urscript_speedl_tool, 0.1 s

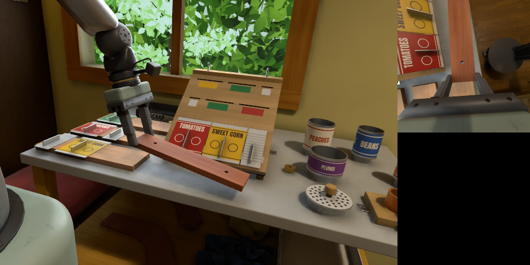R -122 239 601, 27 96 -10, -40 2 -91, 55. Base. Camera 326, 2 34 94, 100 -6 0

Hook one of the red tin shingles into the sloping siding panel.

speedl(in_tool([0.017, 0.046, 0.127, 0.06, 0.36, -0.36]), a=5)
rq_move(151)
set_base([0.000, 0.000, 0.00])
